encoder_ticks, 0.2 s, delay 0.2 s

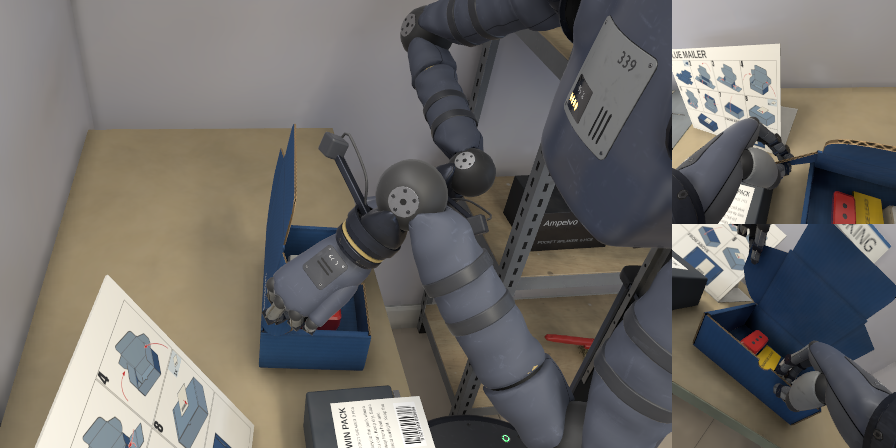R joints 41 49 -111 131 -32 -80 101, 333 -125 66, 31 6 -95, 93 16 31, 0, tips 17 40 123, 27 53 125, 7 51 125, -10 41 57, -22 41 51. L joints 11 8 -35 127 -11 -104 77, 446 69 171, 13 -37 -92, -79 -59 12, 0, tips 11 -39 123, 21 -49 124, 8 -54 125, -10 -41 58, -21 -41 52. Torso joints 792. Base. Camera 458 593 723, -9 -78 -63, -100 5 8
2510,2607,781,3543,1681,1132,3203,0,17,40,123,27,53,125,7,51,125,-10,41,57,-22,41,51,2172,2143,1647,3493,1921,866,2927,0,11,-39,123,21,-49,124,8,-54,125,-10,-41,58,-21,-41,52,792,0,0,2048

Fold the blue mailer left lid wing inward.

2509,2605,779,3533,1682,1140,3205,0,19,69,109,20,39,119,4,38,117,-10,43,55,-21,42,51,2140,2109,1599,3509,1849,814,2995,0,13,-47,120,21,-46,123,7,-49,123,-9,-41,58,-22,-41,52,792,0,0,2048
